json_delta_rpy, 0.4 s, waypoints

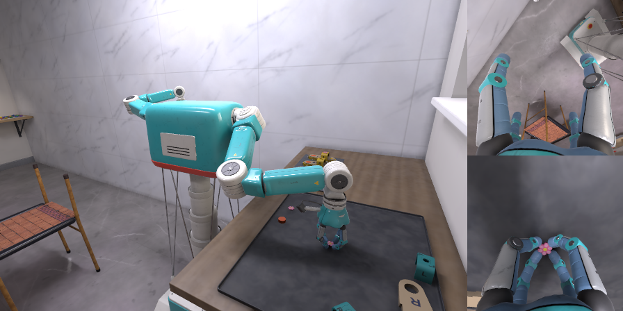R -206 -638 16, 0 0 -100, 84 -55 0, 20, tips 0 -16 123, 15 0 123, 0 17 123, -16 0 122. L 340 376 187, 0 0 -100, 0 -100 0, 126, tips 0 73 123, 73 0 123, 0 -73 123, -73 0 123. Base. Camera -852 -707 509, 81 48 -33, 50 -87 -5

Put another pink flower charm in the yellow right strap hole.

{"right": {"position": {"x": 33.4, "y": -1.2, "z": 54.8}, "grip": 0.05, "thumb": {"thumb_x": 0.0, "thumb_y": 3.8, "thumb_z": -1.5}, "index": {"index_x": -4.9, "index_y": 0.0, "index_z": -1.9}, "middle": {"middle_x": 0.0, "middle_y": -5.0, "middle_z": -1.9}, "ring": {"ring_x": 4.6, "ring_y": 0.0, "ring_z": -1.9}}, "left": {"position": {"x": 0.0, "y": -0.1, "z": 0.1}}, "base": {"forward": 0.0, "left": -0.1, "turn_left": 0.0}}
